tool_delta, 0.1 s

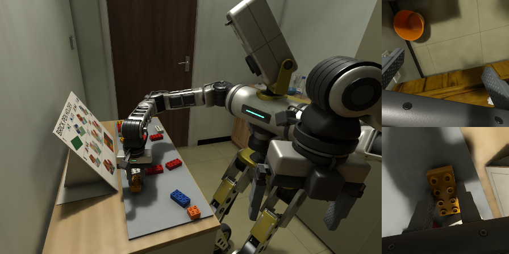R -162 499 563, 0 100 0, -99 0 -14, 30. L 177 256 228, 0 100 0, 100 0 -10, 110. Base. Camera 1331, 3 43 90, 100 -6 0

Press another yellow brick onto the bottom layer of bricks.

R490502479500500505470 L500500500 B500500500
